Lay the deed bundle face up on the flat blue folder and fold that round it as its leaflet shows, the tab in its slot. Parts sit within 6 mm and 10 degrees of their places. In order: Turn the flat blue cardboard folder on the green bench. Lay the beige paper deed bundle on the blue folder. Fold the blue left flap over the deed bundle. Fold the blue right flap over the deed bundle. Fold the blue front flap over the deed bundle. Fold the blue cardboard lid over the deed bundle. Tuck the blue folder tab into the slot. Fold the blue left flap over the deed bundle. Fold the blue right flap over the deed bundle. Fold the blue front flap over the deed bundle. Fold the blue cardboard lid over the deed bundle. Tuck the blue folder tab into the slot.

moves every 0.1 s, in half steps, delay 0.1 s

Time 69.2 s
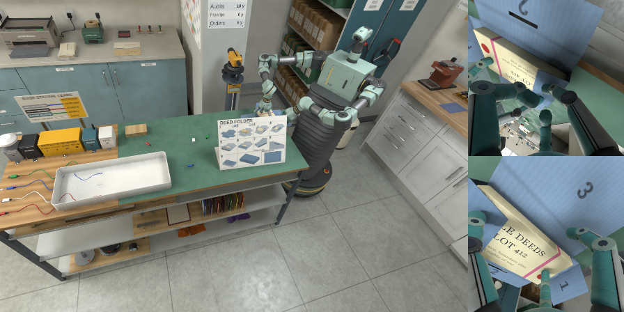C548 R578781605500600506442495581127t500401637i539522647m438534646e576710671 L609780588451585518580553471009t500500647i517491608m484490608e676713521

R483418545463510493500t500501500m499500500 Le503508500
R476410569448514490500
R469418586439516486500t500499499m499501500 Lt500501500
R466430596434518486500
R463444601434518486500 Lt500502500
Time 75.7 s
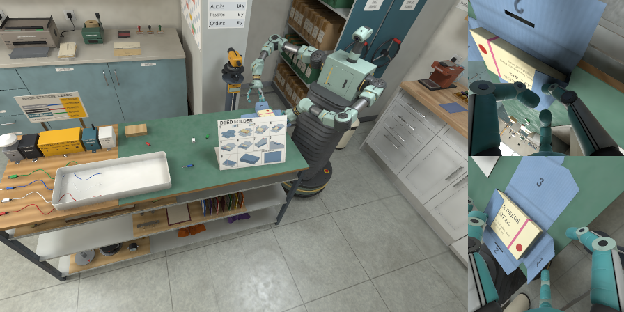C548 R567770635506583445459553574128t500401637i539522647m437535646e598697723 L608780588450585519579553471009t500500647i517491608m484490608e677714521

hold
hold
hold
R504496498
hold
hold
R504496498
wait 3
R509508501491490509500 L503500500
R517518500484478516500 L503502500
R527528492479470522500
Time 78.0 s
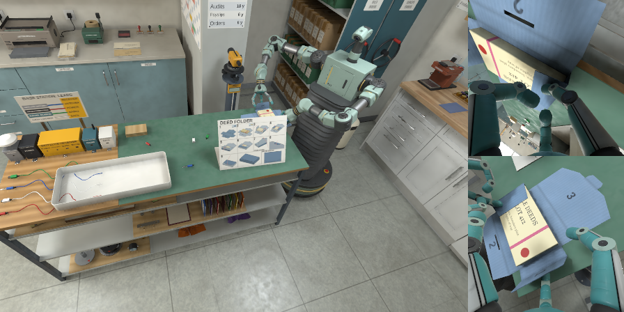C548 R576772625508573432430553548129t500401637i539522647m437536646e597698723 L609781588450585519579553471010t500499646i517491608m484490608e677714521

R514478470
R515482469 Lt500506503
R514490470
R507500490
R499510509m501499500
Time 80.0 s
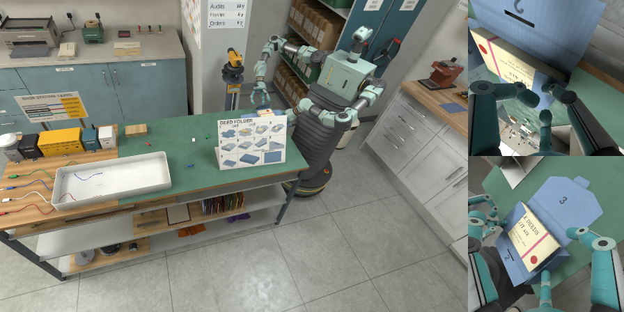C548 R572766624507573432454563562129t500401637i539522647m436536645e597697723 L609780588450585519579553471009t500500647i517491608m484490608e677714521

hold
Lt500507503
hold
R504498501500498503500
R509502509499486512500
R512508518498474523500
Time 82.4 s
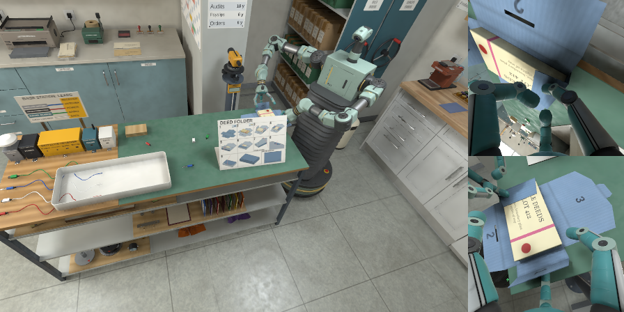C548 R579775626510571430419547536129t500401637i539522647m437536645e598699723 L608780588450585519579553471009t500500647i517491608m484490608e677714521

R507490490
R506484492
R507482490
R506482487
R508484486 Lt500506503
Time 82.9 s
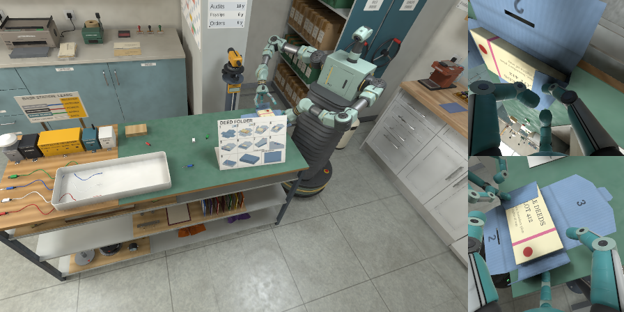C548 R579773625510571430419547536130t500401637i539522647m435537645e598699723 L608780588450585519579553471009t500500647i517491608m484490608e677714521

R510486483
R511488478
R513490475m501499500
R514494473m501498501
R512496476
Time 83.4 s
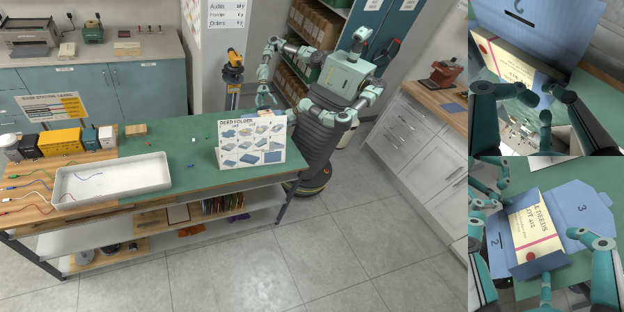C548 R581771621510571431419547536131t500401637i539522647m434538644e597699721 L608780588450585519579553471009t500500647i517491608m484490608e677714521

R508498481
hold
R505498493m501499500
R505498496
Rm501500500
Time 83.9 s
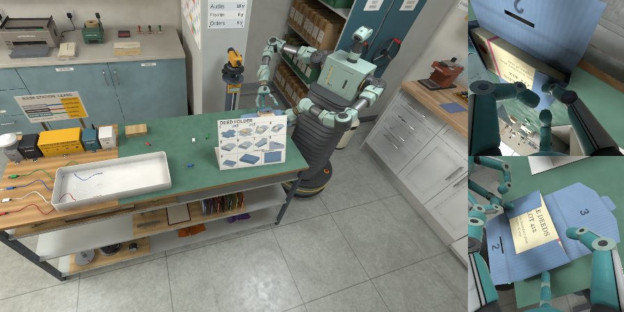C548 R581771619510571430419547536131t500401637i539522647m434537645e596700720 L609780588450585519579553471009t500500647i517491608m484490608e677714521

hold
hold
R503498495
R505496493
R506496492
R506496492
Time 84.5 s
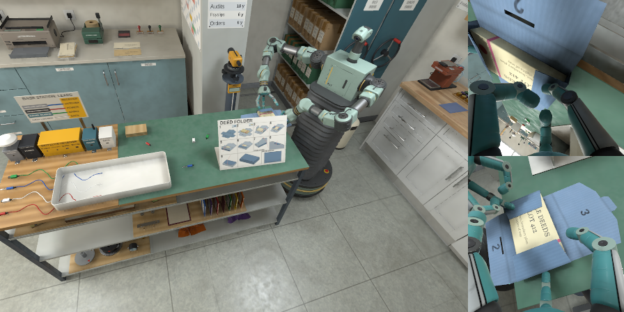C548 R581771618510571431419547536131t500401637i539522647m434538644e595701720 L609780588450585519579553471009t500500647i517491608m484490608e677714521

hold
hold
Rm501499500
hold
hold
R498498513 Lt500507502
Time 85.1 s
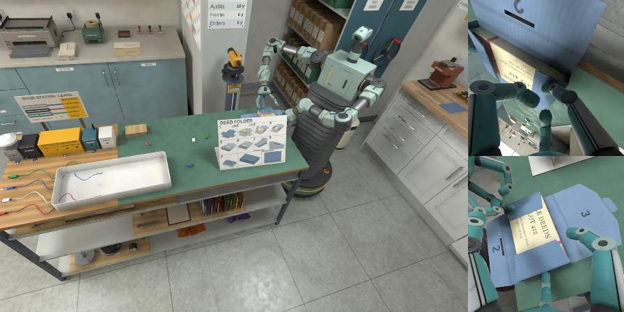C548 R582771618510571430419547536131t500401637i539522647m434539644e595701720 L609780588450585519579553471009t500500647i517491608m484490608e677714521

R493500527m501499501
R489498536
R489494536 Lt500506503
R492484526 Lt500505503
R497476515
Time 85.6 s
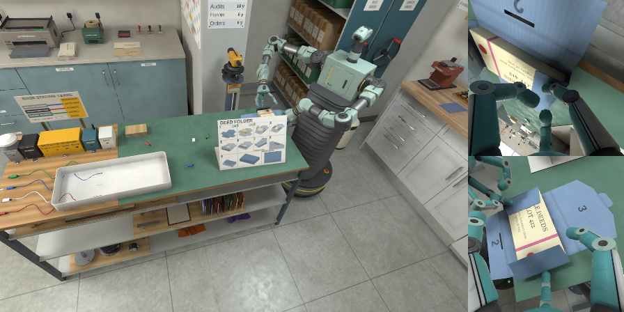C548 R580771623510571430419547536131t500401637i539522647m434538645e598698723 L608781588450585519579553471010t500501646i517491608m484490608e677714521

R502472501
R506474492 Lt500505504
R507480490
hold
hold
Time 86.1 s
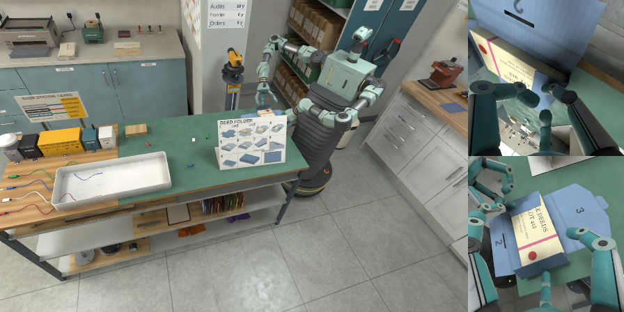C548 R580767623510571430419547536130t500401637i539522647m435538645e598697723 L609781588450585519579553471010t500500647i517491608m484490608e677714521

hold
hold
R502494487507502500500
R500494476514506500500
R499496470522510501500 Lt500506503
R499504470529512501500
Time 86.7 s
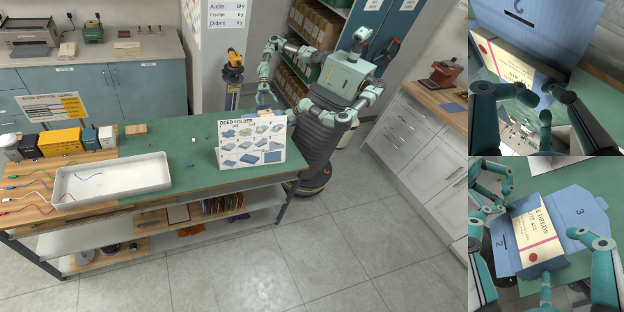C548 R580766621510574433420546539130t500401637i539522647m435538645e596699721 L609780588450585519579553471010t500500647i517491608m484490608e677714521

R503508465535516503500e459522444
R504514459540518502500 Lt500507503
R503518453544520504500
R501522454545520502500
R501524454547520503500
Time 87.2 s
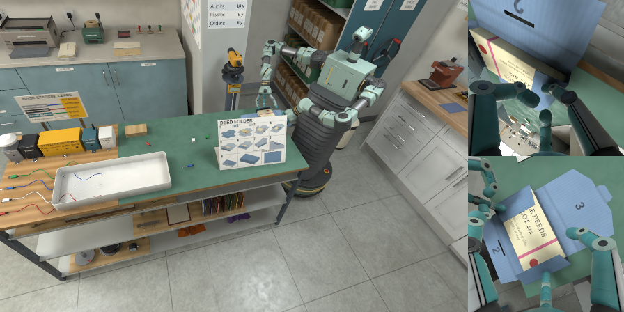C548 R580770614504588452425534557131t500401637i539522647m434538645e587704708 L609781588450585519579553471009t500500647i517491608m484490608e677714521

R500528458547522503500
R499530463547522503500
R500532468547520503500
R498530474544518504500
R498526482539516503500
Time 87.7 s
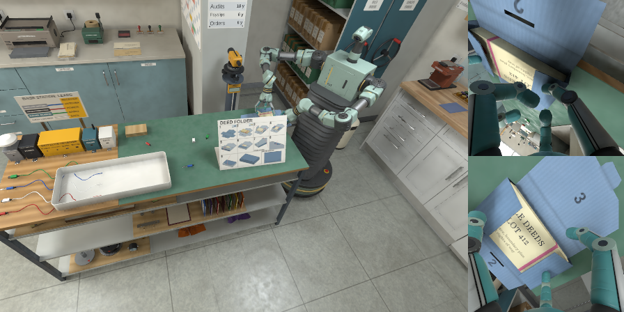C548 R579776607498598481433513574131t500401637i539522647m434538645e579707685 L609780588450585519579553471009t500500647i517491608m484490608e677714521

R498520489528512502500
R499514494
R501506498 L502502501
hold
hold
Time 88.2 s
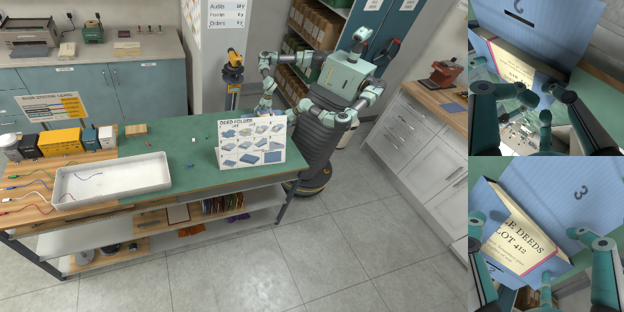C548 R578780606497600497438501579131t500401637i539522647m434538645e577708677 L608780588450585519579553471009t500500647i517491608m484490608e677714521

hold
hold
R502500497503504500500
R500502493504506501500
R501504488507506500500
R502506487508502499500
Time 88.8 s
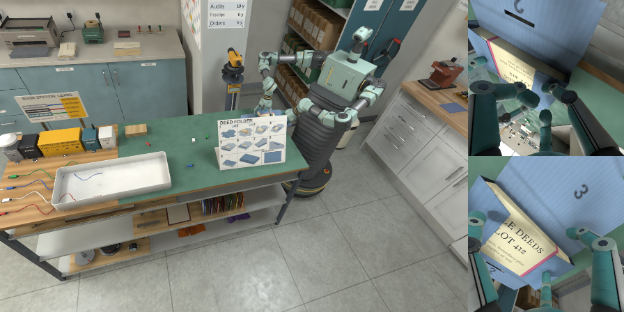C548 R578780606497600499440499580131t500401637i539522647m434538645e577708674 L608780588450585519579553471009t500500647i517491608m484490608e677714521

R502512490510502500500
R505516493512500501500m501499500 L504500501
L511484505498496496500
R504510498 L522466511499488492500
Rt500501501 L545460522497474483500
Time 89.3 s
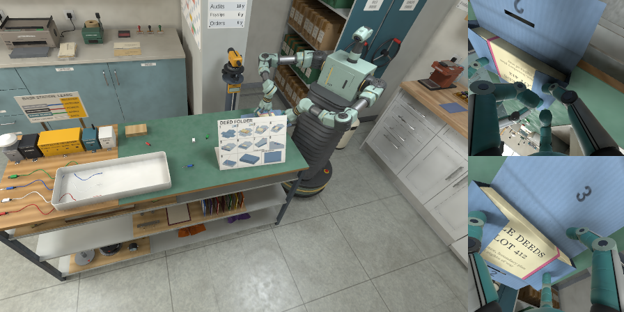C548 R578782604498600506440494580133t500400636i539522647m432541643e576708669 L609780588451585518580552471011t500503648i517491608m484490608e676712521

R503506502 L568464536497460473500t500499500
R503506502500500503500m502497501 L587478544494450467500t500495498
L594490547495444462500t500494497e450482557
L597504544497446463500
L596514541497450466500
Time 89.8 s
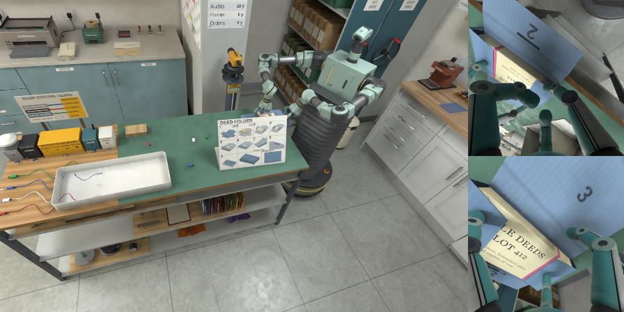C548 R578782604498600506440494580134t500399636i539522647m432541643e576708669 L623775595465593504593536495010t500501647i517491608m484490608e667707529

L583520534498462472500
L569522527499472477500
L545516517500484486500
hold
hold
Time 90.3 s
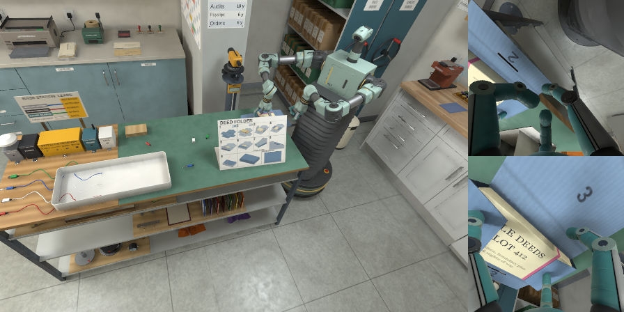C548 R578782604498600506440494580134t500399635i539522647m432541643e576708668 L637779600480598497597520516009t500500647i517491608m484490608e664710535

hold
hold
hold
L502522494500504500500
L502544490500506503500
L502560487500506503500
